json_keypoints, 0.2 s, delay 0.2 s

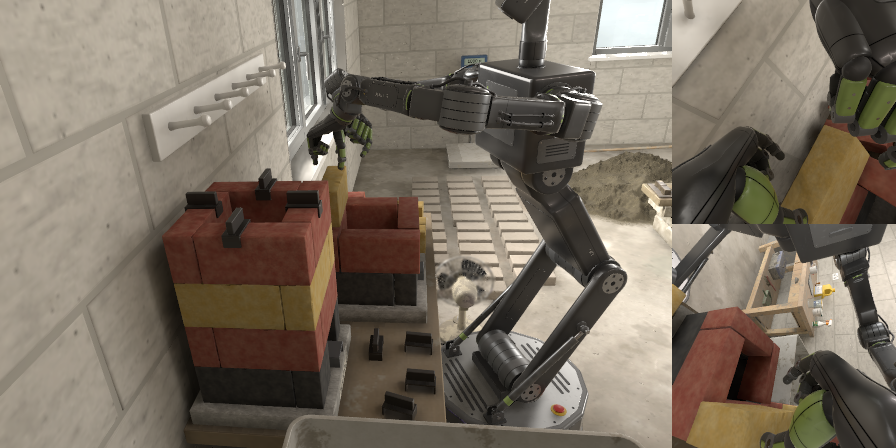R 486 -111 377, 45 44 -78, -69 72 1, 44, tips 15 7 124, 15 87 126, 7 44 74, -10 40 66, -22 39 60. L 566 -36 379, 6 5 -100, -68 73 -1, 44, tips 15 -6 125, 15 -87 126, 6 -44 74, -10 -41 66, -21 -39 59. Base. Camera 776 1200 813, -16 -88 -44, -98 21 -7
{"right": {"points": [431.5, -163.2, 470.7, 507.5, -133.8, 377.0, 463.5, -87.6, 377.5], "thumb": [15.4, 6.7, 124.5], "index": [15.4, 86.9, 125.7], "middle": [6.5, 43.9, 74.5], "ring": [-9.6, 39.9, 65.9], "little": [-21.7, 38.7, 59.6]}, "left": {"points": [559.3, -41.4, 498.6, 544.7, -12.3, 378.7, 588.1, -59.3, 379.1], "thumb": [15.2, -6.5, 124.6], "index": [15.1, -87.2, 125.5], "middle": [6.4, -43.6, 74.0], "ring": [-9.8, -40.7, 66.0], "little": [-21.0, -39.5, 59.3]}, "base": [0.0, 0.0, 0.000]}

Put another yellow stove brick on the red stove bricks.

{"right": {"points": [430.2, -162.5, 471.5, 506.2, -133.1, 377.8, 462.2, -87.0, 378.3], "thumb": [15.3, 5.8, 124.4], "index": [15.4, 86.7, 125.7], "middle": [6.5, 43.9, 74.6], "ring": [-9.7, 39.9, 65.6], "little": [-21.5, 38.6, 59.6]}, "left": {"points": [558.1, -40.4, 499.5, 543.4, -11.4, 379.6, 586.9, -58.5, 380.0], "thumb": [15.2, -6.8, 124.6], "middle": [6.4, -43.6, 74.1], "ring": [-9.8, -40.7, 65.3], "little": [-21.6, -39.6, 58.8]}, "base": [-40.0, -21.9, -0.132]}
